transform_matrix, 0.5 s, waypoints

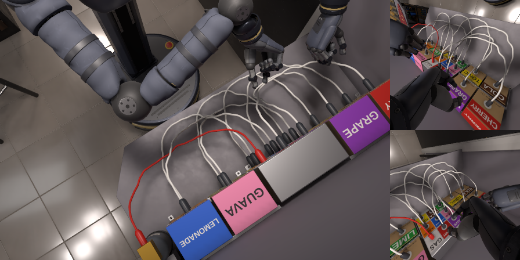R 524 89 311, 66 -43 -62, 10 86 -50, 14, tips 15 26 125, 15 68 126, 6 44 74, -10 40 66, -21 39 60. L 601 283 312, 75 26 -61, 11 86 50, 15, tips 15 -26 124, 15 -68 125, 6 -44 74, -10 -40 66, -21 -39 60. Camera 637 -229 1117, -15 13 -98, 64 76 0
right matrix: -0.746 0.104 0.658 0.524 -0.262 0.862 -0.434 0.089 -0.612 -0.496 -0.616 0.311; gripper: 0.014; thumb: 0.015 0.026 0.125; index: 0.015 0.068 0.126; middle: 0.006 0.044 0.074; ring: -0.010 0.040 0.066; little: -0.021 0.039 0.060
left matrix: -0.653 0.114 0.749 0.601 0.445 0.858 0.258 0.283 -0.613 0.501 -0.611 0.312; gripper: 0.015; thumb: 0.015 -0.026 0.124; index: 0.015 -0.068 0.125; middle: 0.006 -0.044 0.074; ring: -0.010 -0.040 0.066; little: -0.021 -0.039 0.060

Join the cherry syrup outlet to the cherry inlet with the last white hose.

done
